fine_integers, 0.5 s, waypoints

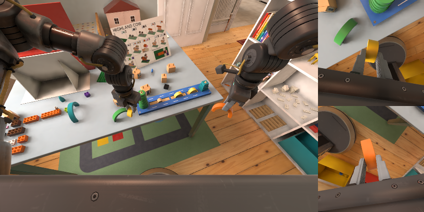R 399 -271 232, 0 0 -100, 89 -46 0, 24. L 443 135 140, 0 0 -100, -39 -92 0, 24. Base. Head 0 55. Camera 122 0 622, 57 0 -82, 0 -100 0
39946,-27085,23200,26810,16321,-19,2389,44326,13525,13966,-30744,6326,-18,2357,0,0,0,-8,9604

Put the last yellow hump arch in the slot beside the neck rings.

39942,-27083,23229,26740,16428,-55,0,50872,1813,13994,-27463,15269,-88,4,2,0,-8,-18,9600
